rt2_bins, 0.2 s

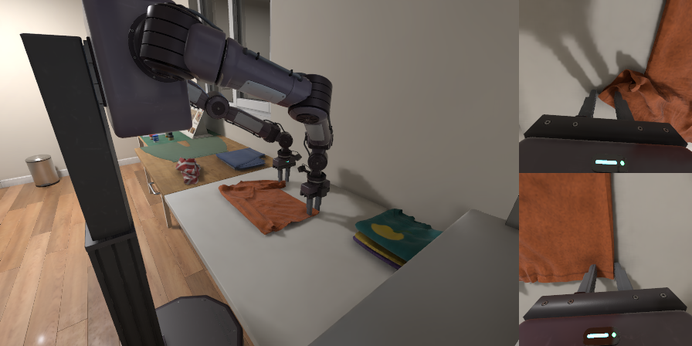R 546 -161 814, -1 0 -100, 100 0 -1, 32. L 630 123 814, 0 0 -100, -100 0 0, 32. Base. Camera -63 -700 1305, 51 77 -39, 83 -56 -1

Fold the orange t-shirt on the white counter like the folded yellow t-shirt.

0 127 128 128 128 126 128 188 127 128 128 127 127 128 187 128 128 128
